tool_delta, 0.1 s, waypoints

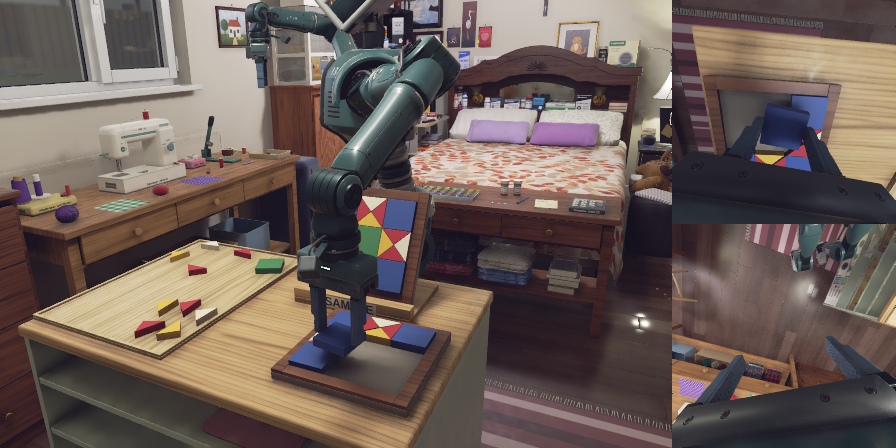R -237 81 1736, 0 100 0, 4 0 -100, 110. L -8 385 686, 0 100 1, -80 0 60, 56. Base. Camera 461, -1 31 95, 100 3 0

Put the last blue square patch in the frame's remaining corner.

R500500500 L496436507500501487495 B500500500
